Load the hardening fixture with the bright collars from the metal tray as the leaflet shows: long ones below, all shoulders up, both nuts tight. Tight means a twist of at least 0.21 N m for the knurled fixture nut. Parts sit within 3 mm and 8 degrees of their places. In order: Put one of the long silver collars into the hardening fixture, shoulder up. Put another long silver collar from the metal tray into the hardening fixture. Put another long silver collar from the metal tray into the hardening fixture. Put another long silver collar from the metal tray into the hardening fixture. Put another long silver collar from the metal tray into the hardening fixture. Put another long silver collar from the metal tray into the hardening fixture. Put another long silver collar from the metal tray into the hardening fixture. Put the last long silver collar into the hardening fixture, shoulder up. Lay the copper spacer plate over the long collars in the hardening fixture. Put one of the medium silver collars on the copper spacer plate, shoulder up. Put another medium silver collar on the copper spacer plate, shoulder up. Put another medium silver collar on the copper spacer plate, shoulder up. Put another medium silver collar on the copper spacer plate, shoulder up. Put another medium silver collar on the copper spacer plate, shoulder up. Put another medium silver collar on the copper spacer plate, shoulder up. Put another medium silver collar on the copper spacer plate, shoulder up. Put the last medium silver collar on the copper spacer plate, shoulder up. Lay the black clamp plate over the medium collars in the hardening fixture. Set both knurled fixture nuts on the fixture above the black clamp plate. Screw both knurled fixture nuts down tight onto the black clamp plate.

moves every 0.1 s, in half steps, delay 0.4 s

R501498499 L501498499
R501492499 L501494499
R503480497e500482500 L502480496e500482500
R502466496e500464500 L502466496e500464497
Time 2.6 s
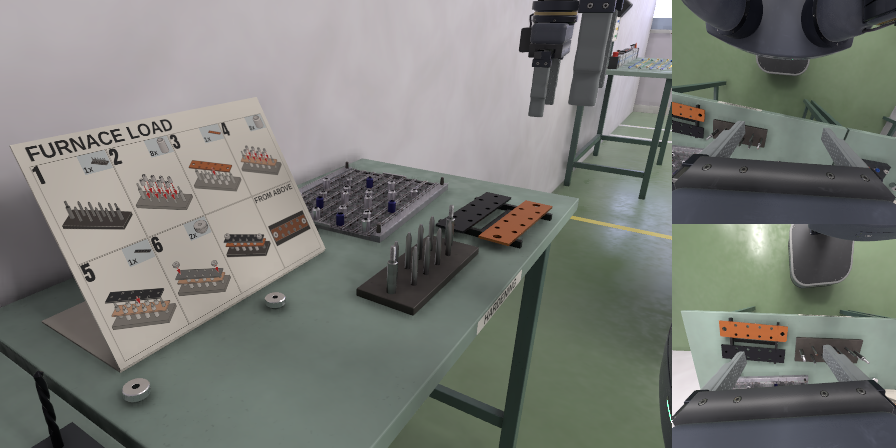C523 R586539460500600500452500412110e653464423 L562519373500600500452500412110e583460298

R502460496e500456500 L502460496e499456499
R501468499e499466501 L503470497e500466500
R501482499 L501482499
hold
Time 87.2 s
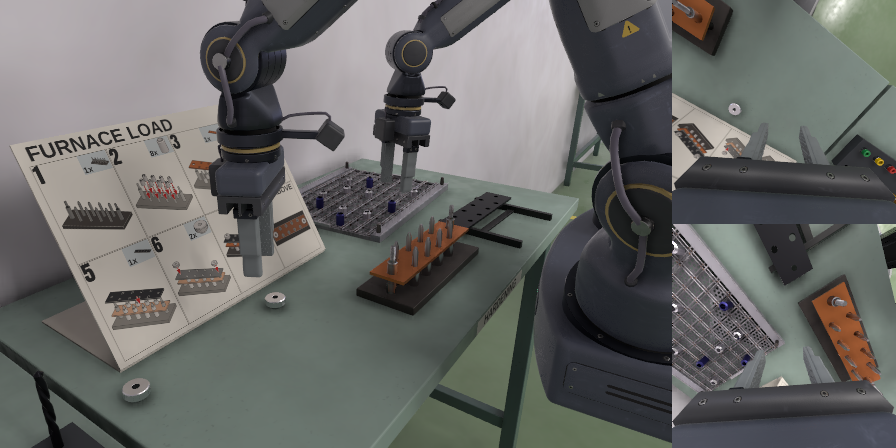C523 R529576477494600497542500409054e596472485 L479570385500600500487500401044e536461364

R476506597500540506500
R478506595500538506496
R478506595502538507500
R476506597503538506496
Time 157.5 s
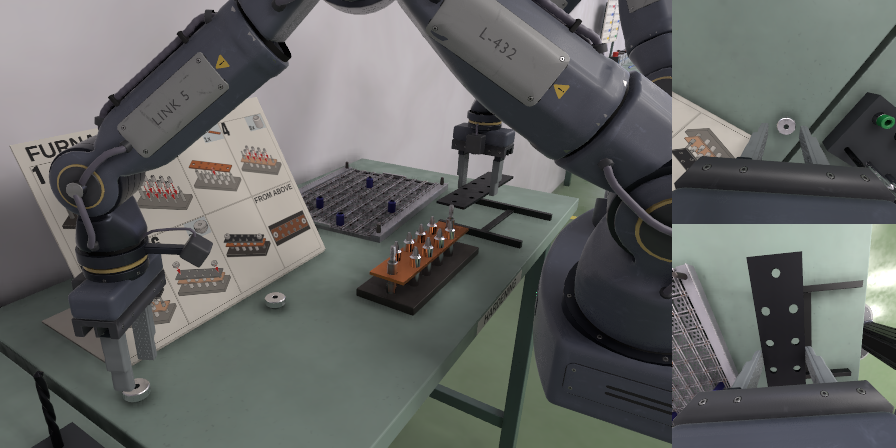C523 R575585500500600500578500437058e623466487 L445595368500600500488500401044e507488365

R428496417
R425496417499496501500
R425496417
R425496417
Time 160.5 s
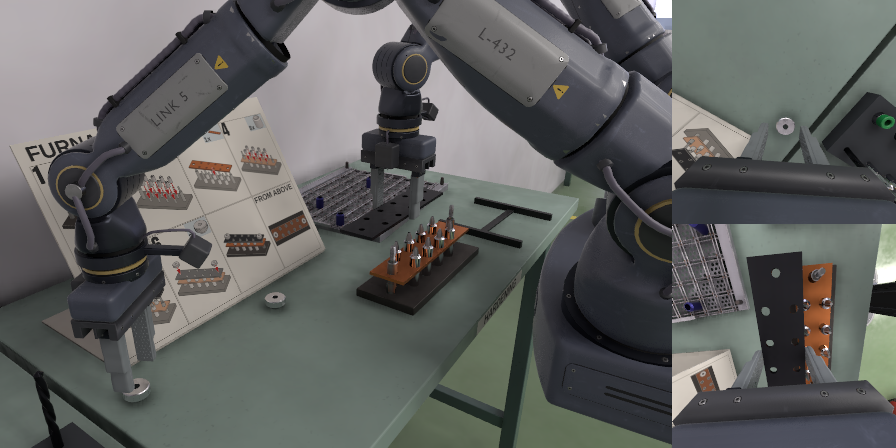C523 R527579448500600500581500441058e584472474 L445595368500600500488500401044e507488365

R515512493
R506514497
R503516500
R503518500
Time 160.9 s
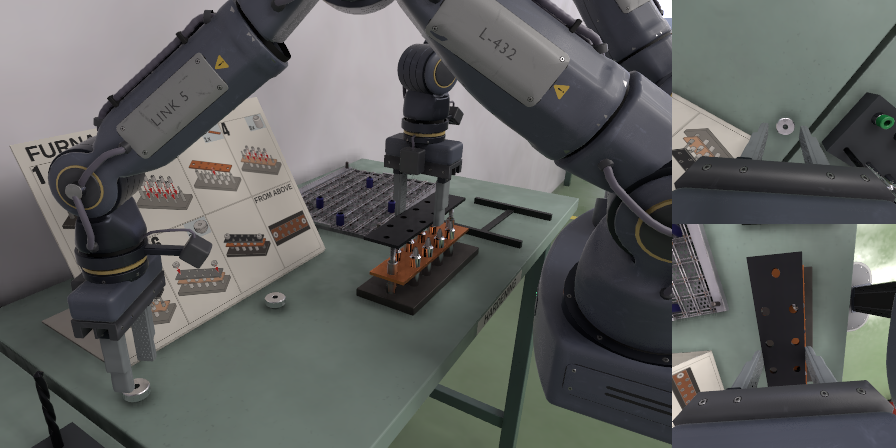C523 R536580442500600500581500441058e587469471 L445595368500600500488500401044e507488365

R503516500
R503518500500498500514
hold
R501502501500500500500
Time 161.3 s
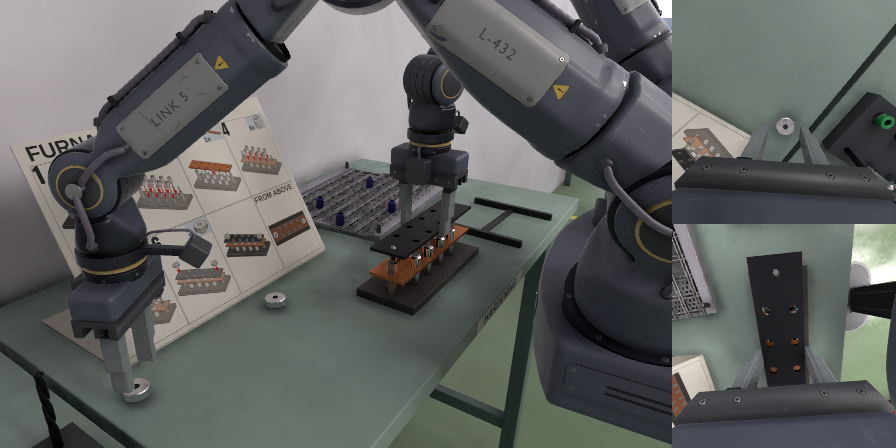C523 R538584441501600500581500441058e585470470 L445595368500600500488500401044e507488365

hold
R503500500
hold
hold
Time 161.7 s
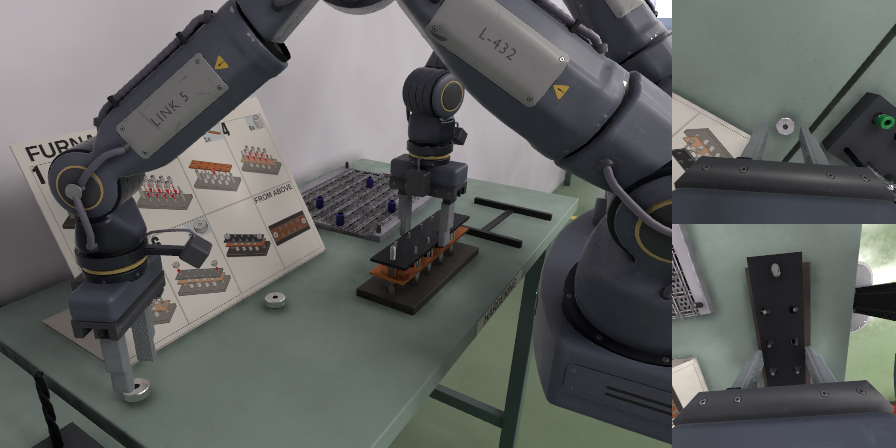C523 R538587441500600500581500442067e582471470 L445595368500600500488500401044e507488365

R503476500
R500450500500502500497
R486436495499512501500
R471440486500524500500
R460466481500532500500
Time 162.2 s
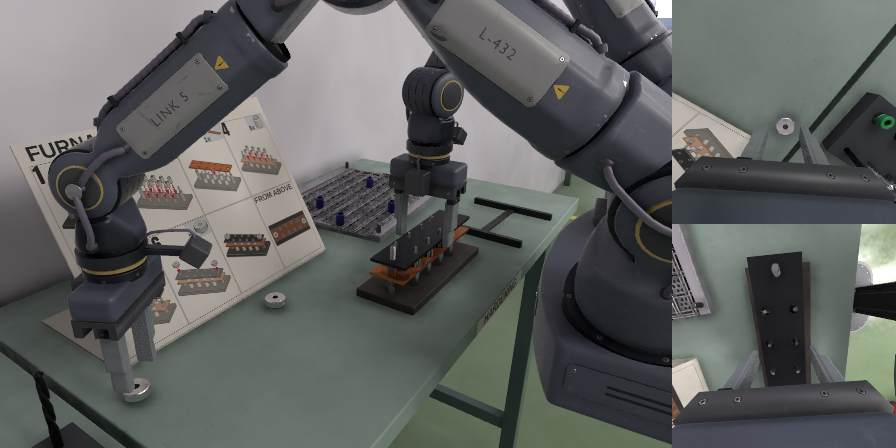C523 R538587441501600500581500442072e582471470 L445595368500600500488500401044e507488365

R454488481500538500496
R454502481500538500500
R454504481500536500500
R456506480500536500500
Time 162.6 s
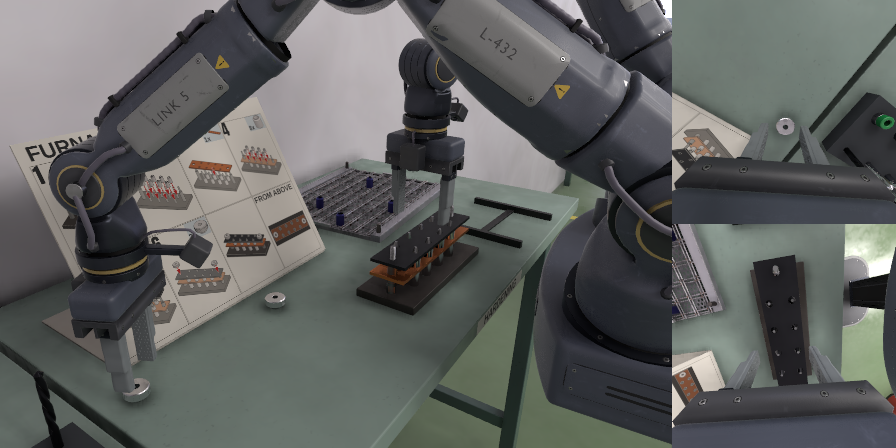C523 R534576439500600500576500435069e587468469 L445595368500600500488500401044e507488365

R456506480500538500495
R456506480499538501500
R454506481500536503500
R453506480501538501500
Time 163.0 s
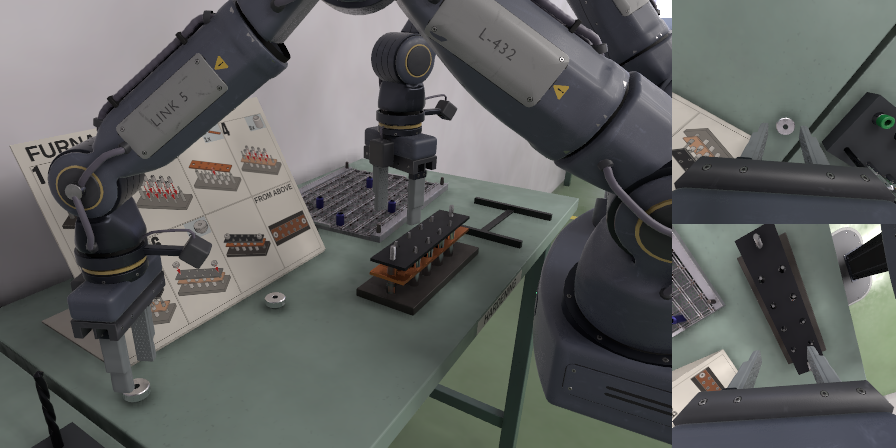C523 R524575435501600500555499417065e580470464 L445595368500600500488500401044e507488365

R454506481500536500495
R454506481499538501500
R456506482499538501500
R456506480500536500500
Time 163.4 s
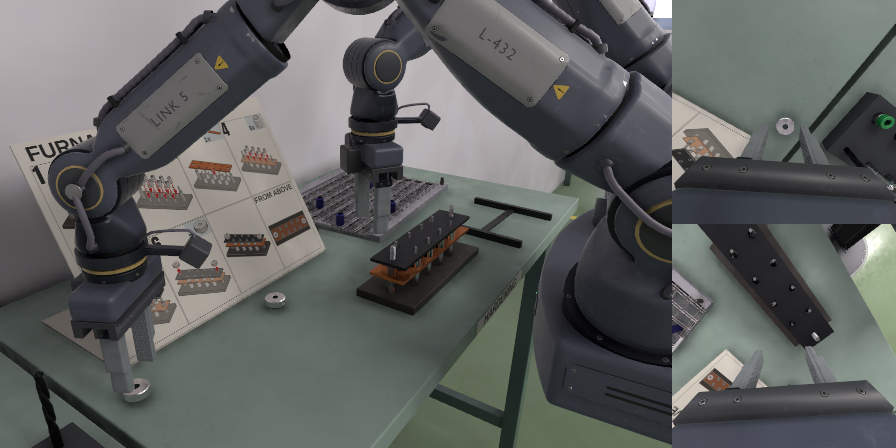C523 R513577430500600500527500404060e571475456 L445595368500600500488500401044e507488365

R454506478501536501496
R456506480501536501500
R456504482499538501497
R456506482499538501500
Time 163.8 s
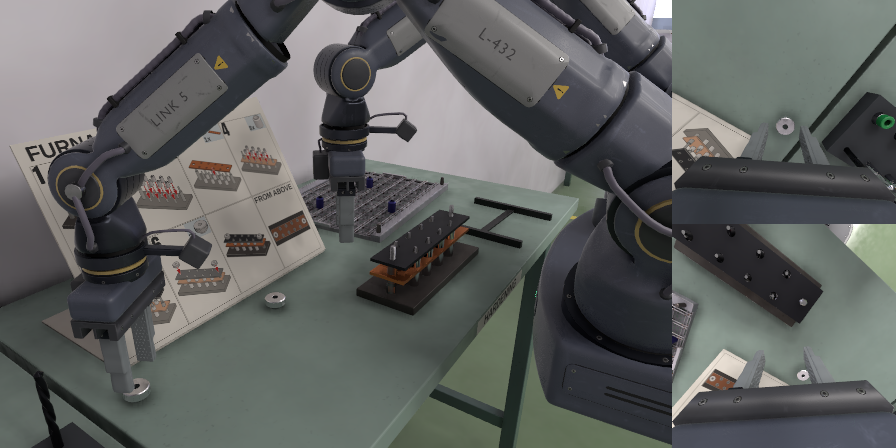C523 R504578427500600499503499400055e566479451 L445595368500600500488500401044e507488365

R454508481500536500500
R456516480500536500500
R457526481501536501496
R463546484501530501500
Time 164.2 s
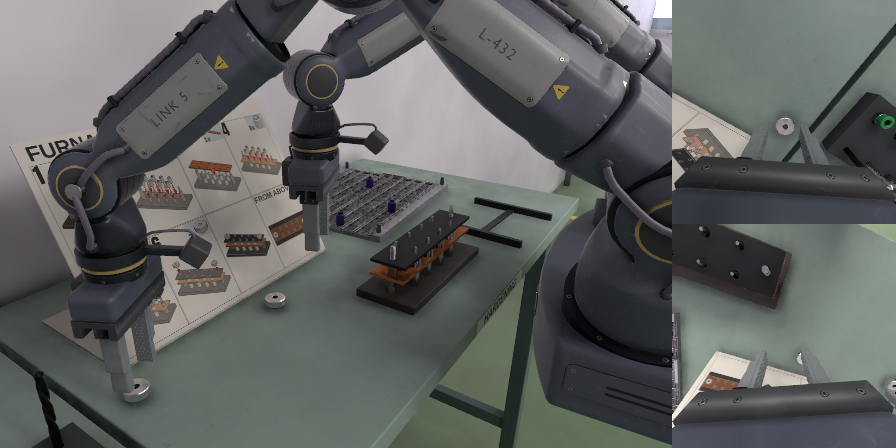C523 R492580422500600499472500404048e559487443 L445595368500600500488500401044e507488365

R473558488499522501500
R486552495499514501500
R497532500
R501516501
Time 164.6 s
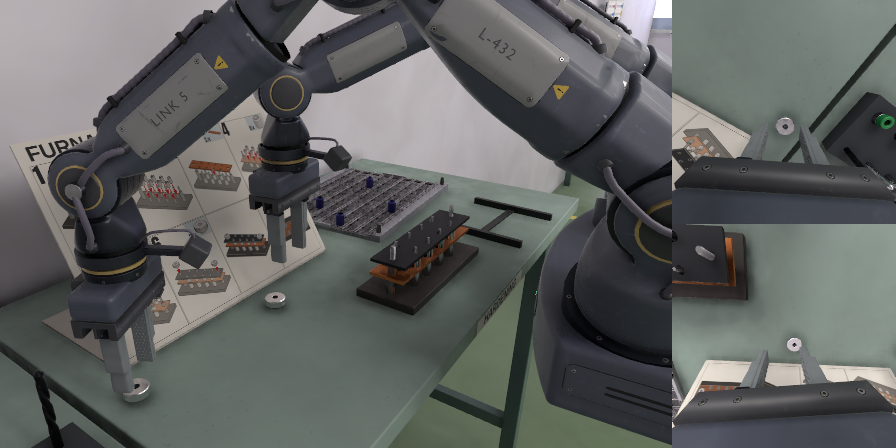C523 R483584418500600500450500413044e554495438 L445595368500600500488500401044e507488365

R501508501
R501502501
hold
hold
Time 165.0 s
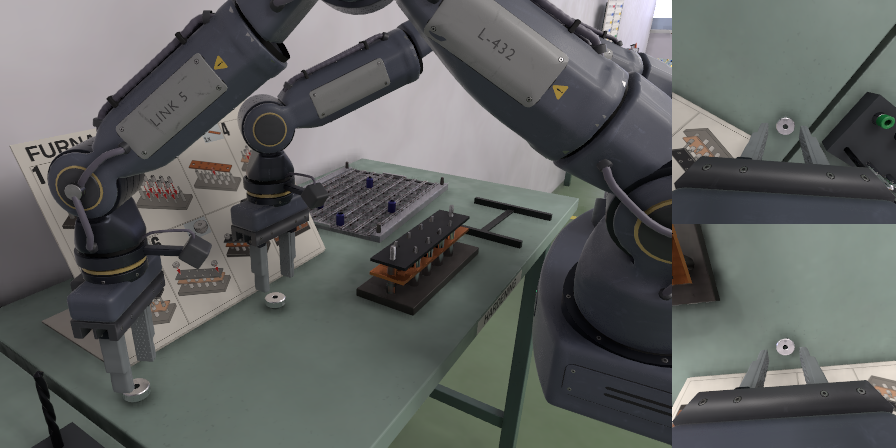C523 R479594416500600500441500420044e549504435 L445595368500600500488500401044e507488365

R504510499 L501510499
R503522497 L500524497500502500500
R503530497 L500530497
R501528499500500500460 L500526500500502500460
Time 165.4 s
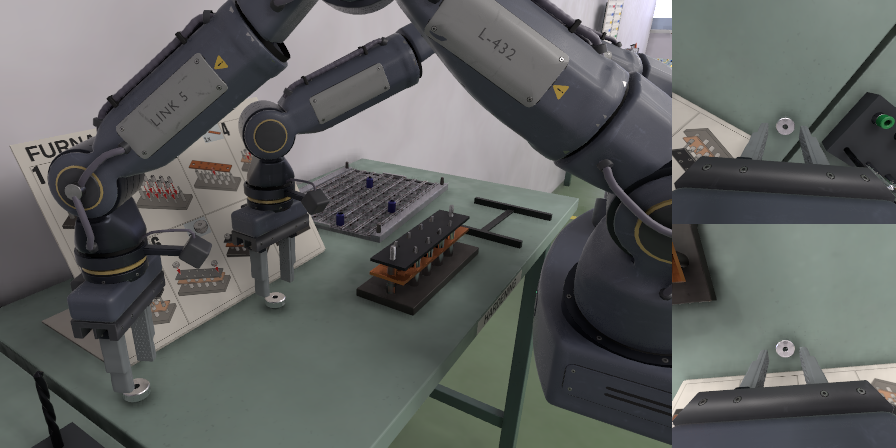C523 R479595417500600500441500419044e549505435 L445595368500600500488500401044e507488365

R503518500500500500460 L501516501500500500460
R503506500501500501460 L503506500499500501460
hold
R503498500500500500471 L503498500501500501465
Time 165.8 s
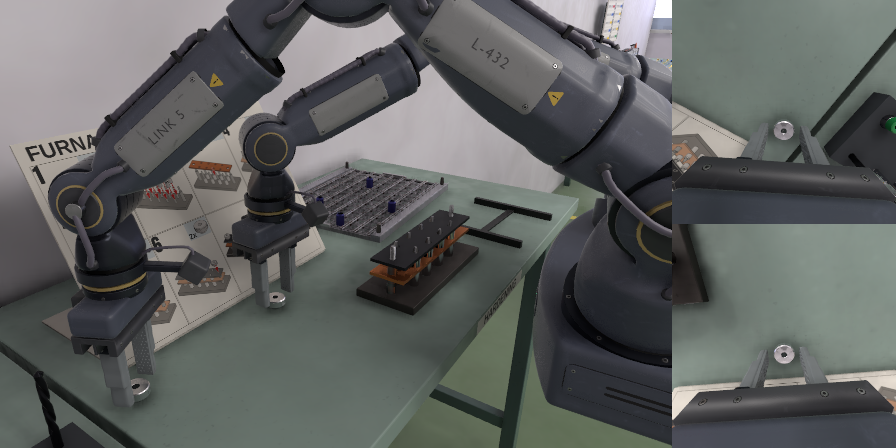C523 R479600416500600500441500419044e548507434 L444600367500600500487500401044e505491365

hold
hold
hold
hold
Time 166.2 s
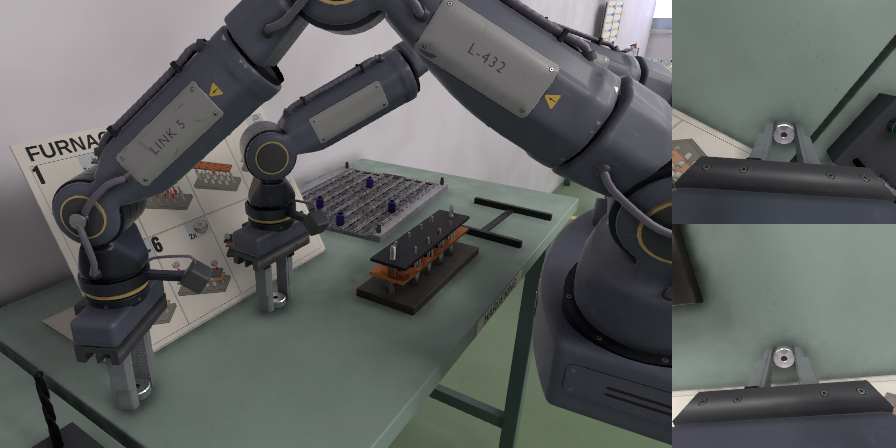C523 R479602416500600500441500419029e548509434 L444602367500600500487500401029e504492365

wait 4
R504476501 L503472500
R504450501 L504444501
R509420503e514458514 L509414505
R517406508 L519400512
R537412525 L544412529
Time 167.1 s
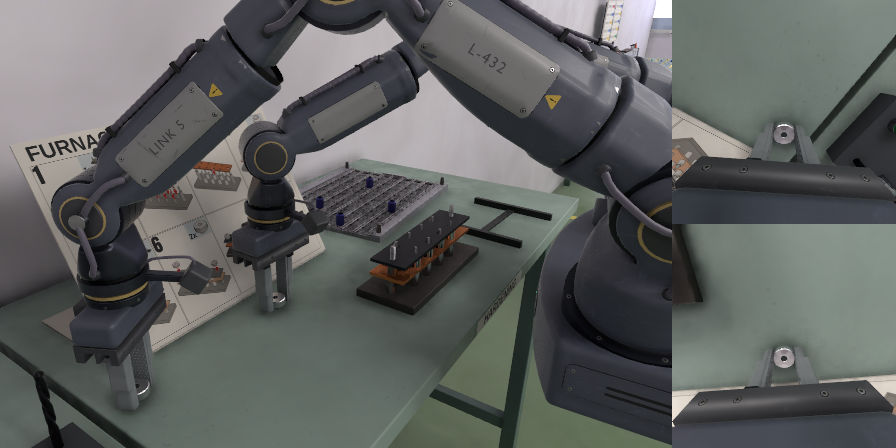C523 R479602416500600500441500419029e548509434 L444602367500600500487500401029e504492365

R563434538 L572438547
R580460549 L587464559
R589478555 L592482563499500499500
R593490559 L595492563
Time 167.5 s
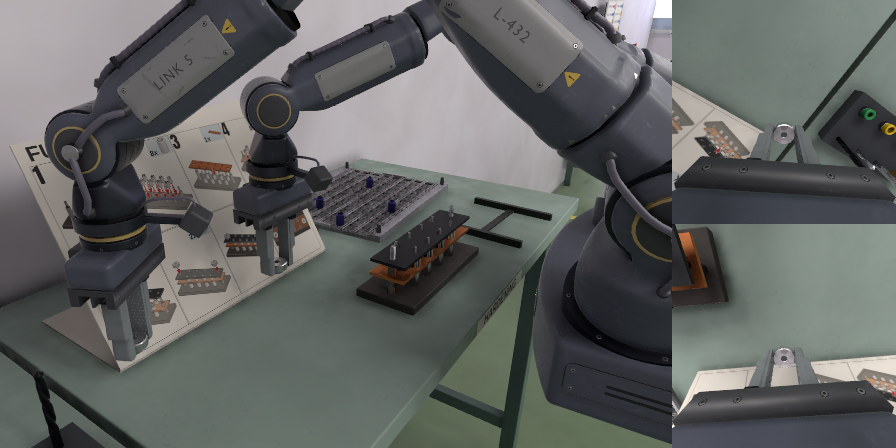C523 R481585417500600500441500419029e551500436 L446584369499600500487500401029e511483364

R592490555500498500500 L595492563e553468526
R592490555 L597490563
R592490555 L596490562
R592492558 L593490562
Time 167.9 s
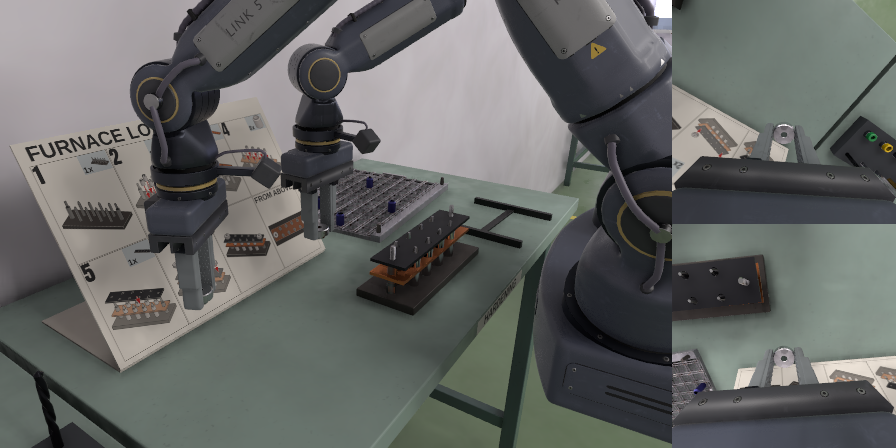C523 R500578429500600500441500419029e566478447 L467578383500600500487500401029e526469367

R592492558 L595492563
R592490555 L595492563
R592490555 L595490563
R592492555 L595490563
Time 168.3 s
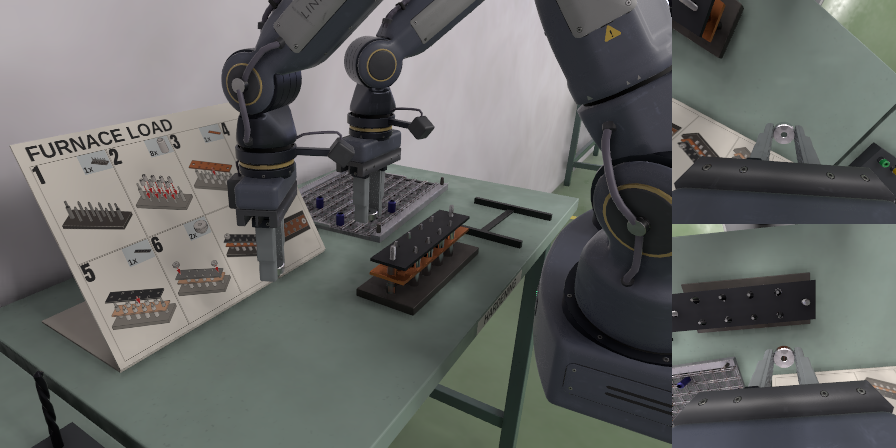C523 R517576439499600500441500419029e576470453 L484576394500600500487500401029e535464371

R589494555 L593492562
R580498549 L586498558
R567502540 L575502549
R543510525 L552508533
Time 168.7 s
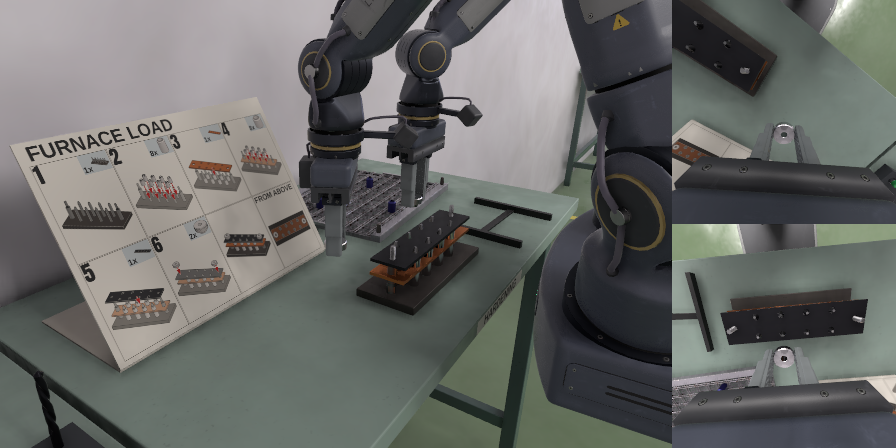C523 R536575451499600500441499419029e591462461 L504575408500600500487499401029e546459374

R521514512 L527514515
R507512504 L509514503
R503506500 L503508500
L501502499
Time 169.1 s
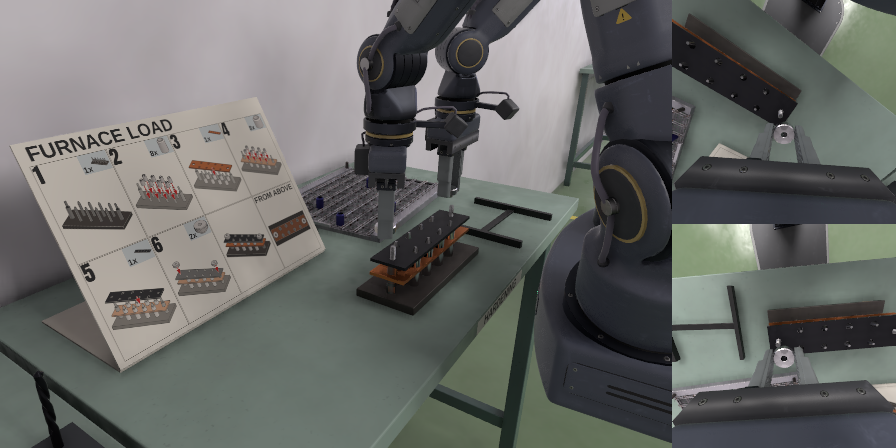C523 R552575461499600500441499419029e604459466 L521575420500600499487499401029e555458379

hold
hold
hold
R501500499
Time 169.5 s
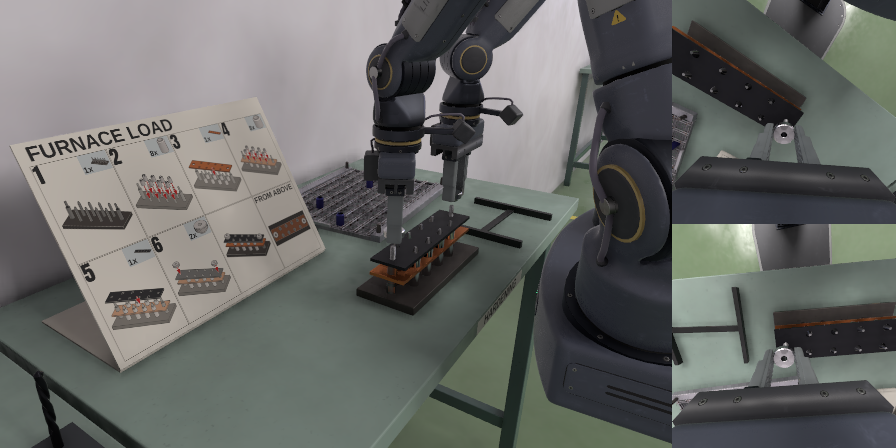C523 R553577462500600500441500419029e604459467 L523577421500600500487500401029e555459382

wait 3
R499504496 L500504494
R498510493 L500510492
R500512494 L500514492
R500510497 L501512496
R501512499 L501512499
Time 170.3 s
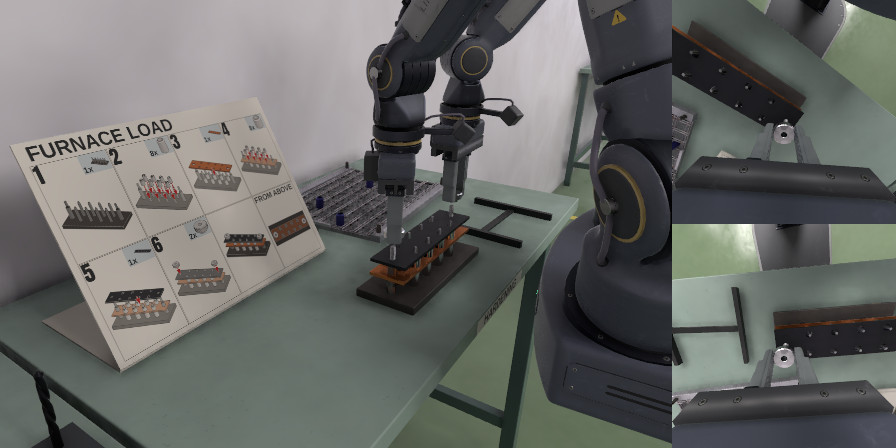C523 R553578462500600500441500419029e604459467 L523577421500600500487500401029e555459382

R501512499 L501514499
R501514499 L501516499
R501514499500506500500 L501514499500504500500
R501508499500532500500 L501508499500530500500
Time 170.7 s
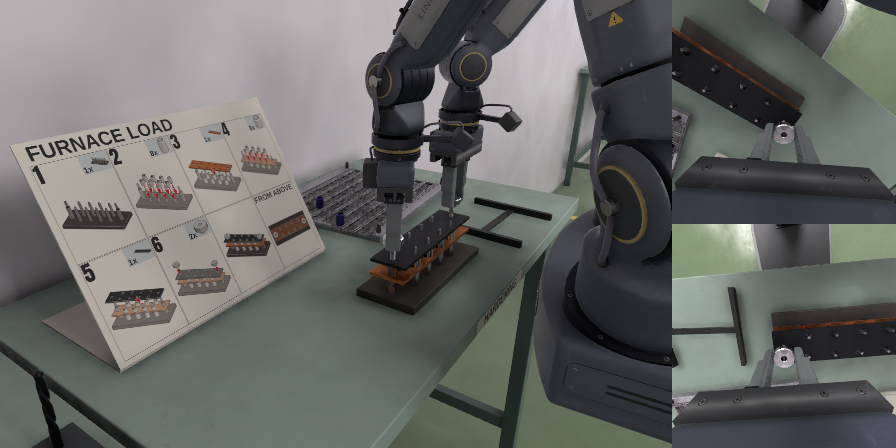C523 R553580462500600500441500419029e601460466 L523580420500600500487500401029e554459383

R501502499500562500500 L500502497500562500500
R501502499500590500500 L500502497500590500500
R501502499500604500500 L500502497500604500500
R501502499500610500500 L500502497500610500500
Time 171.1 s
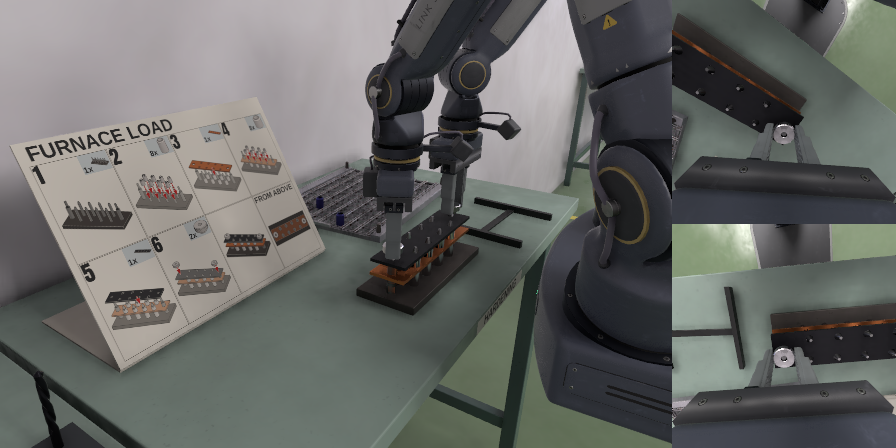C523 R553583462500600500440500420029e599461466 L523583420500600500486500401029e553461385

R501502499500614500500 L500502497500614500500
R501502499500614500500 L500502497500614500500e467506479
R501502499500612500500 L500502497500612500500
R501502499500612500500 L500502497499612499500
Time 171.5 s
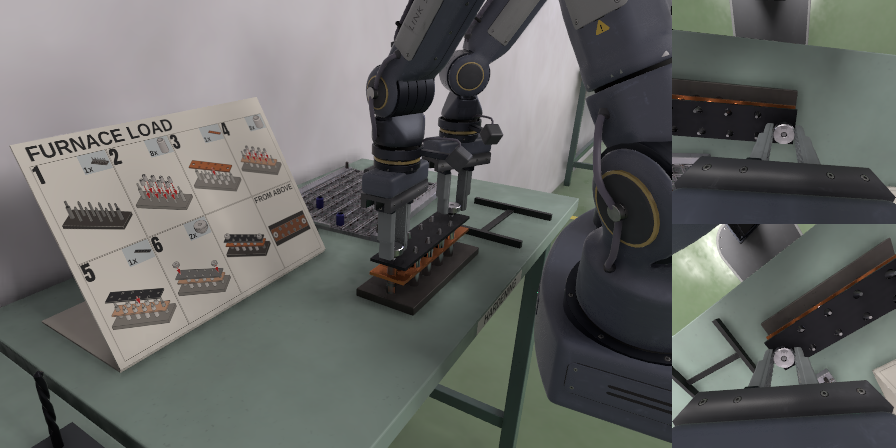C523 R553583461500600500403500475029e596459459 L523583420500600500427500432029e545461380

R501502499500612500500e488502463 L500502497499614499500
R501502499500600500500 L500502497500614500500
R501502499500584500510 L500502497500614500500
R501502499500554500509 L500502497500614500500
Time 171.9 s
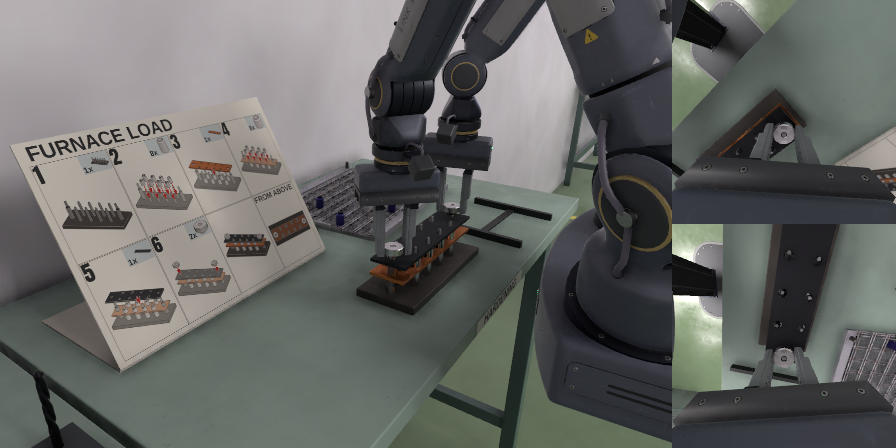C523 R553583461500600500410500544029e594459453 L523583420500600500400500496029e540462376

R501502499500526500500 L500502497500612500500
R501502499500510500500 L500502497499614499500
L500502497499614499500
L500502497500612500500
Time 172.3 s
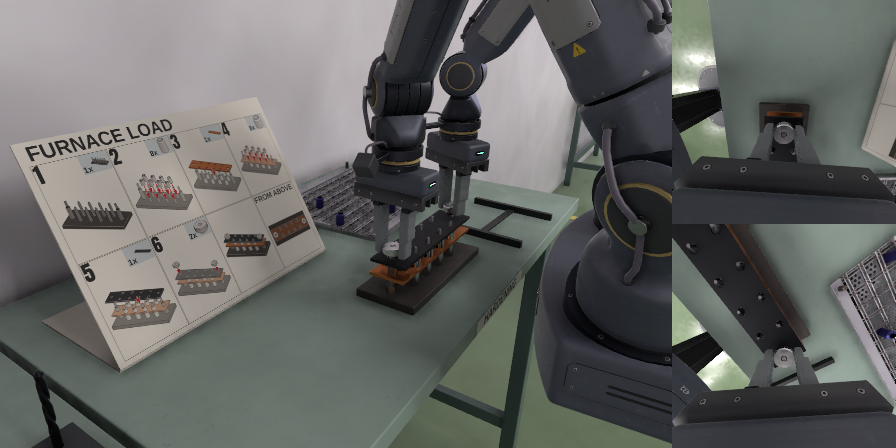C523 R553583462500600500461500592029e592459445 L523583420500600500429500570029e534464371

L500502497500610500500e476514488
L500502497500598500500
L500502497500580500510
L500502497500554500509
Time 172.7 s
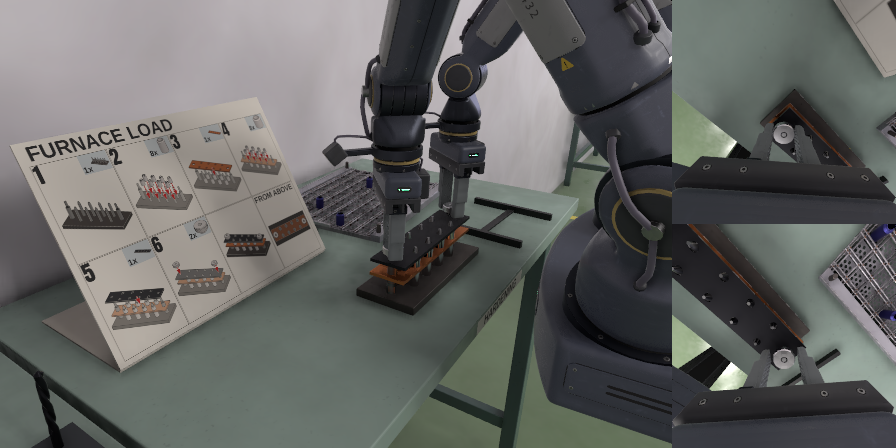C523 R553584462500600500473500596038e591459444 L523584420500600500502500600029e527467367

L500502497500526500500
L500502497500510500500
hold
hold
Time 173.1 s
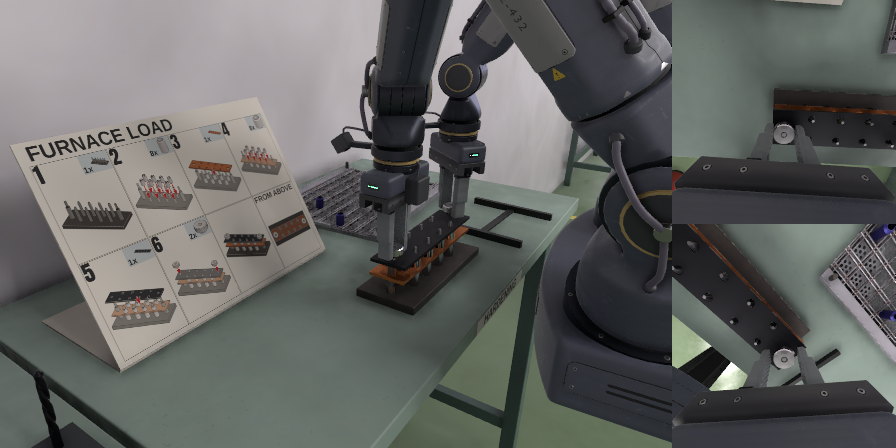C523 R553584461500600500473500596038e591459444 L523584420500600500566500575029e523470364

R503498500
hold
hold
hold
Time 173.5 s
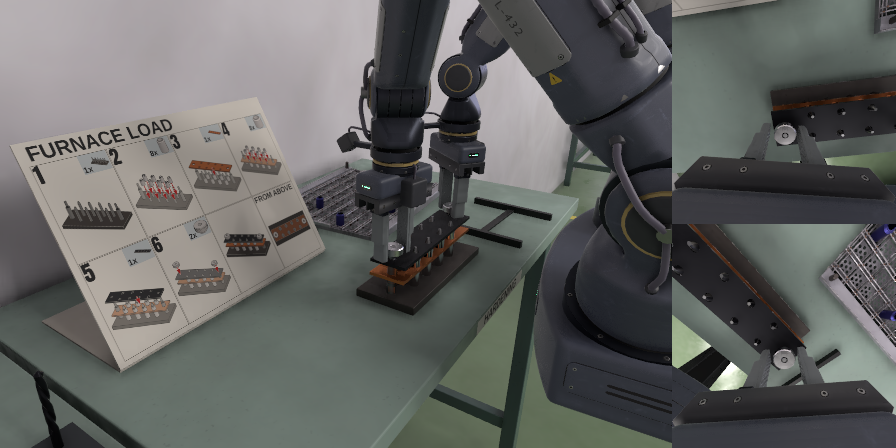C523 R553584461500600500473500596038e591459444 L522584420500600500575500567038e522471363

R501498499500468500500 L503498500500470500500
R501498499500434500500 L503498500500438500500
R503498500500408500500 L501498501499414501500
R503500500500396500500 L501500499499402501500
R503500500500388500500 L501500499500396500500
R501498499499388501500 L501498499500396500500
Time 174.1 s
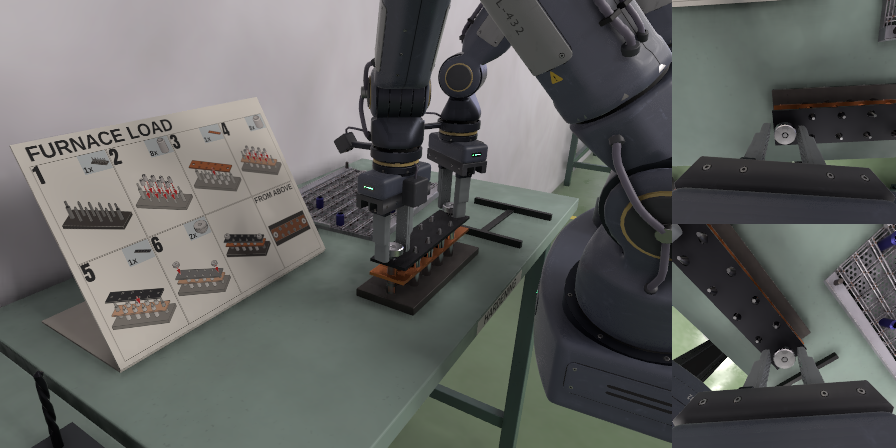C523 R553584461500600500451500587038e592459447 L522584420500600500558500581038e523470364

R501498499500386500500 L501498499500392500500
R503498500500386500500 L503498500500392503500
R501498499500388500500 L501498499499394501500
R500498500500388500500 L503498500500394500500
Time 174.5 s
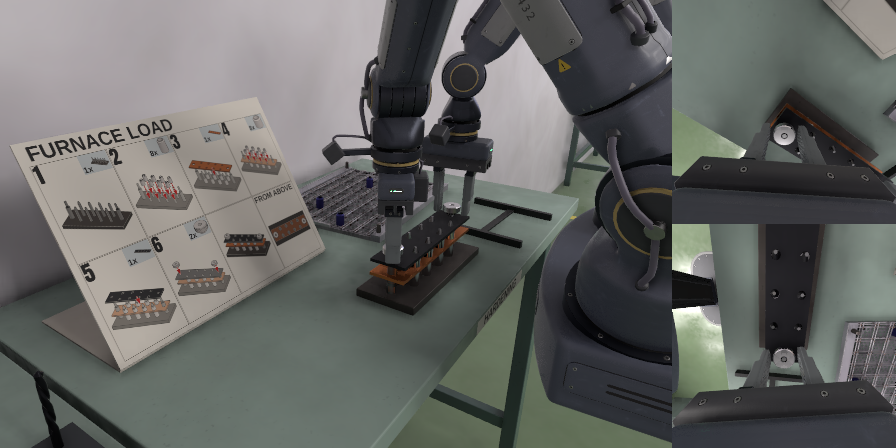C523 R553584461500600500407500537038e594459453 L522584420500600500499500600038e527468367

R500500500500388500500 L501498499500396500500
R501500499500388500500 L501498499500396500500
R501498499500388503500 L501500499501396501500e534490525
R501498499501386501500 L501500499499394501500
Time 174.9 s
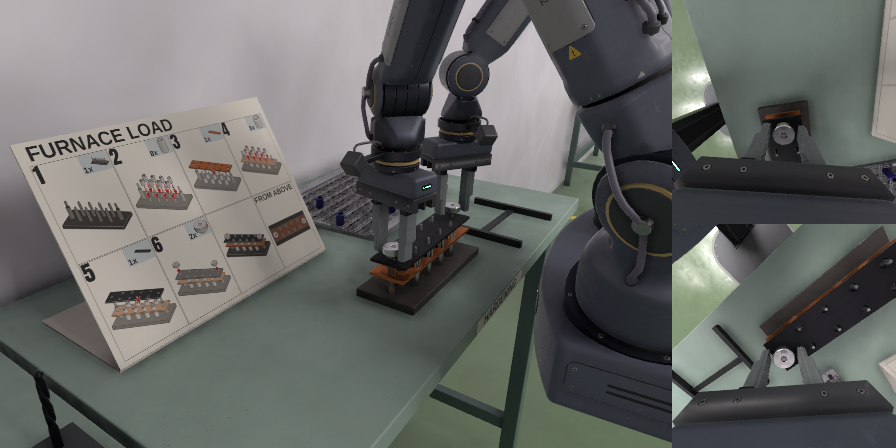C523 R553583461500600500410500456038e597460461 L522584420500600499428500570038e532465371

R503498500500386500500 L503498500499394501500
R501498499500386500500 L501498499500392500500
R501500499500388500500 L503500497500394500500
R503500497501386501500 L501498499500394500500
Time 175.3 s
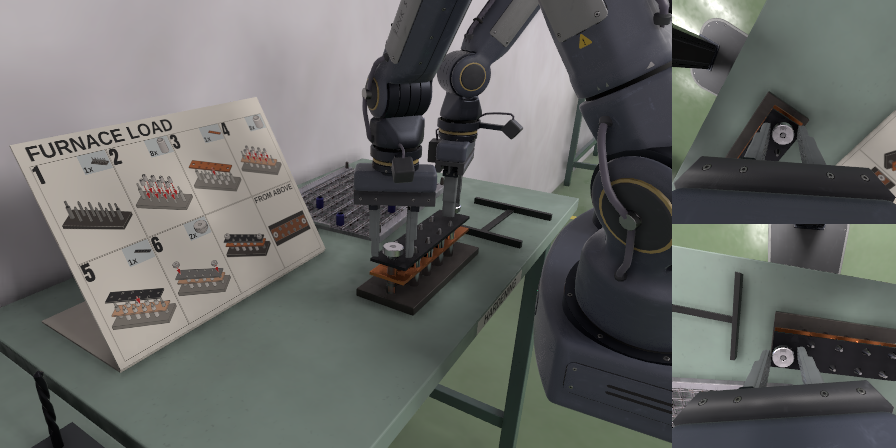C523 R553583462499600500472500404038e599461469 L522584419500600500400500501038e539463375

R501498499501388501500 L501498499501396501500
R501498499500388500500 L501498499501394501500
R501498499500388500500 L501500499500394500500
R501500499500390500500 L500500500500396500500
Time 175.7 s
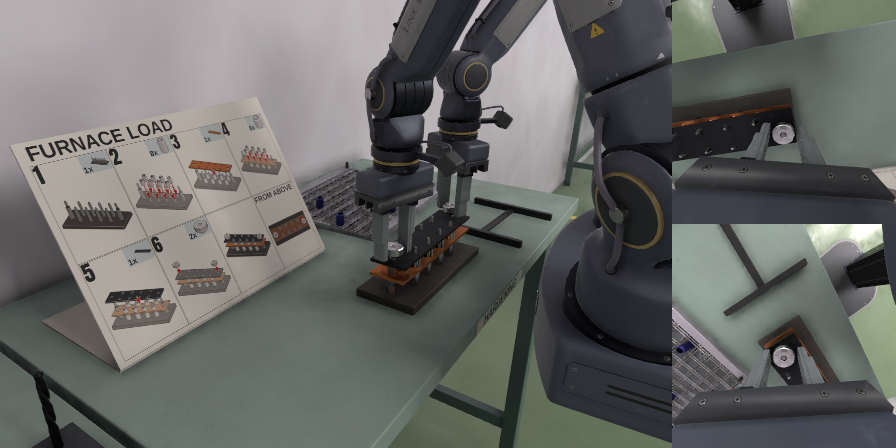C523 R553584462500600500552500414038e600464475 L523584420500600499429500430038e545461381

R501500499501386501500 L501498499500394500500
R501498499501386501500 L503498497500394500500
R501498499501386501500 L503498497500396500500
R501498499500388500500 L501500499499396501500
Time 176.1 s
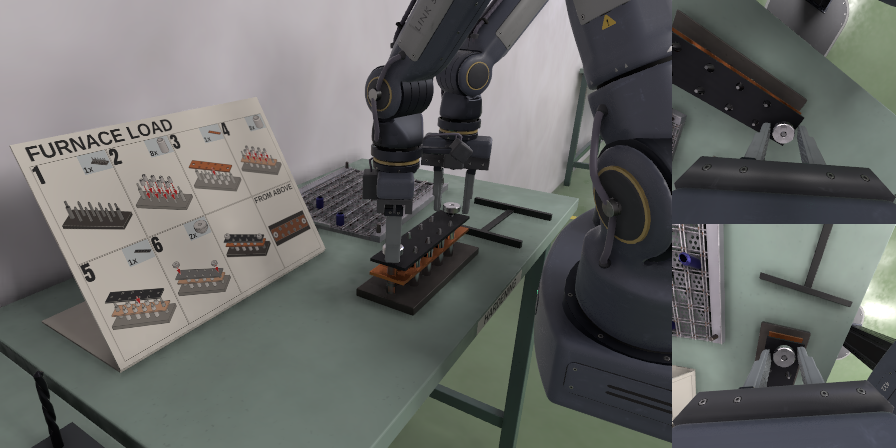C523 R553583462500600499598500479038e602467481 L522584420500600500498500400038e552461386

R501500499500388500500 L501500499499396501500
R501500499501388501500e505524532 L501498499501396501500
R501498499501388501500 L500498497501394501500
R501498499500390500500 L500498497500398500500e543522539
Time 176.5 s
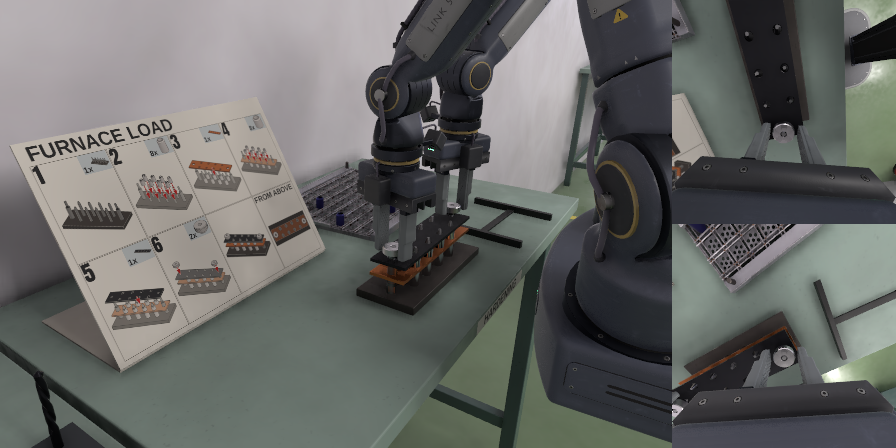C523 R553583462500600500581500559038e603470487 L523584420500600500569500427038e560462392

R500498497500400500500 L501500499500408500500
R500498497500418500500 L501500499500424500500
R501498499500452500500 L500500497500454500500
R501500499500482500500 L500498497
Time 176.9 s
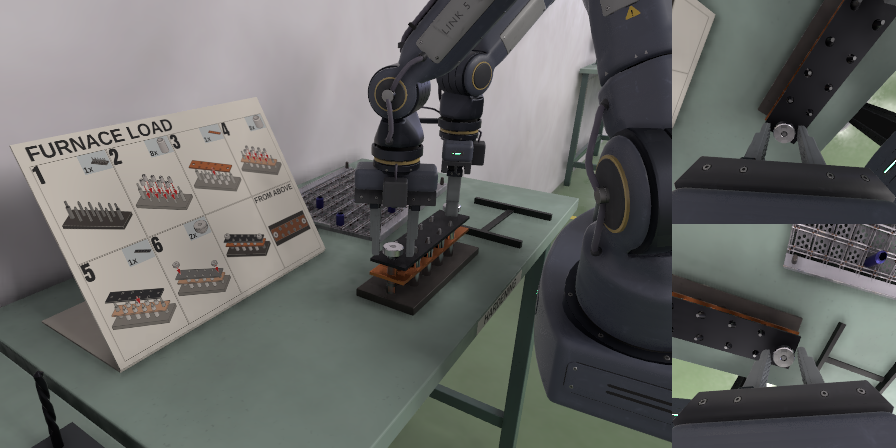C523 R553583462500600500512500599038e604474493 L523583420500600500600500496038e568464399

L501498499
R500498497501500501462 L501498499500502500462
R500498497
hold
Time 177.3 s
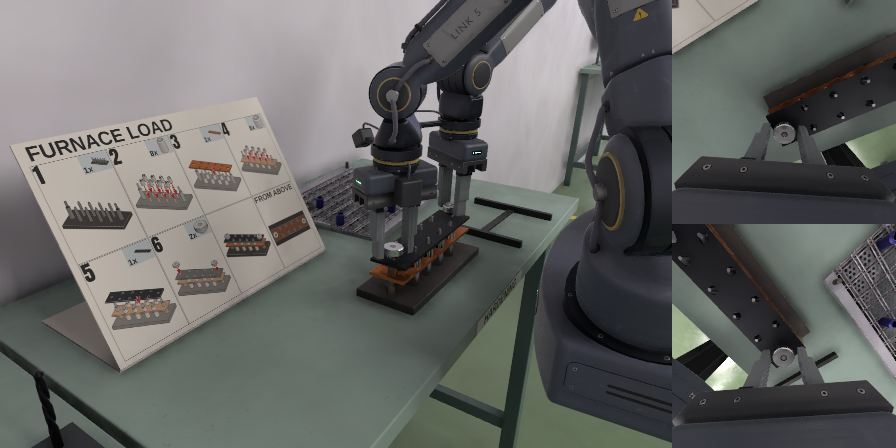C523 R553583462500600499464501593038e605478497 L522584420500600500591500541038e575469405

hold
hold
hold
R501498499500506500500 L500500497500504500500
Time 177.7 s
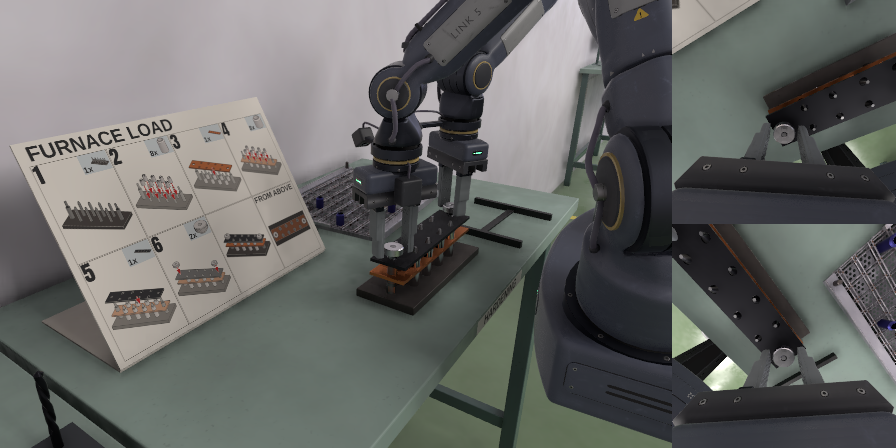C523 R553583462499600500464500593038e605478497 L523583420500600500592500540037e575468405

R501500499500534500500 L500500497500530500500
R501500499500564500500 L501500496500560500500
R501500499499590499500 L501500496500586500500
R501500499499606499500 L501500496500598500500
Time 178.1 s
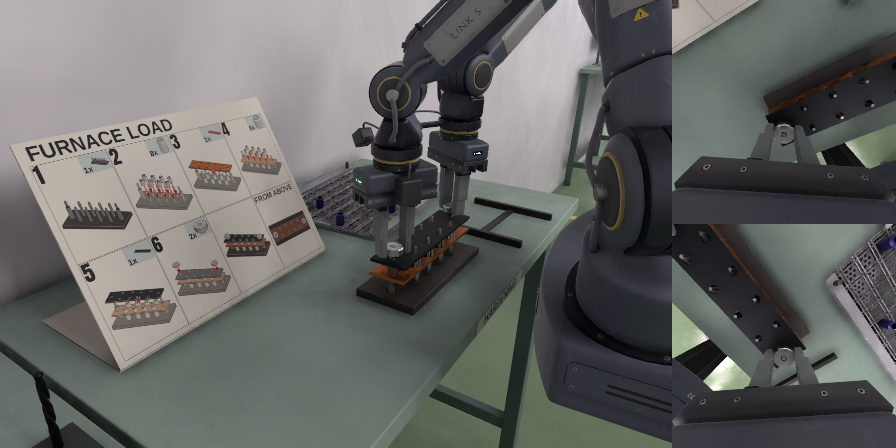C523 R553583462499600500464500593029e605478497 L523583420500600500592500540029e575468405

R501500499500612500500 L500500497500604500500
R501500499500612500500 L500500497500604500500
R501500499500614500500 L500500497500606500500
R501500499500612500500 L500500497500604500500
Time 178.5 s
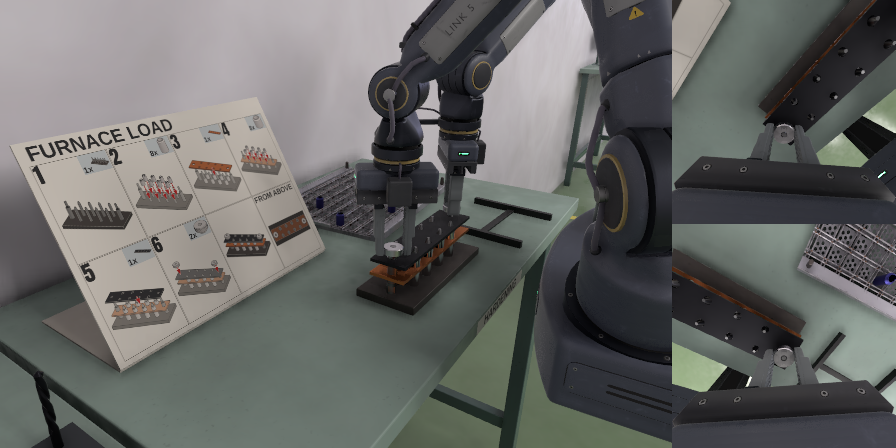C523 R553583462500600500514500599029e605475494 L523583420500600499600500493029e571466401

R501500499499612499500 L500500497500606500500
R501500499499614499500 L500500497500606500500
R500500497500614500500 L500500497499606499500
R500500497501612499500 L500500497499606499500
